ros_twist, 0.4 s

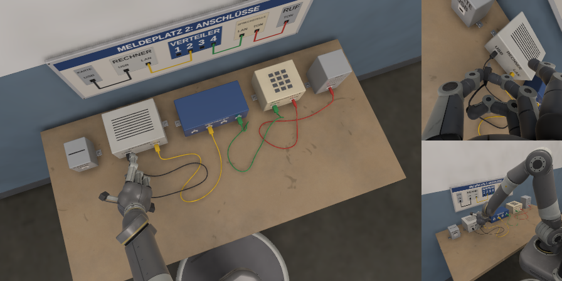R 598 66 964, 65 -13 -75, 37 -81 46, 6, tips 0 -26 181, 30 77 177, 0 3 170, -30 -25 119. Base. Camera 346 -74 2025, 20 -14 -97, -56 -83 1

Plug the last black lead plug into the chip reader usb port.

twist: {linear: {x: 0.075, y: 0.125, z: -0.033}, angular: {x: -0.51, y: 0.01, z: -0.34}}
gripper: {position: 0.000}
thumb: {thumb_x: 0.000, thumb_y: 0.000, thumb_z: 0.000}
index: {index_x: 0.000, index_y: 0.000, index_z: 0.000}
middle: {middle_x: 0.000, middle_y: 0.000, middle_z: 0.000}
ring: {ring_x: 0.000, ring_y: 0.000, ring_z: 0.000}
cmd_vel: {linear: {x: 0.000, y: 0.000}, angular: {z: 0.000}}
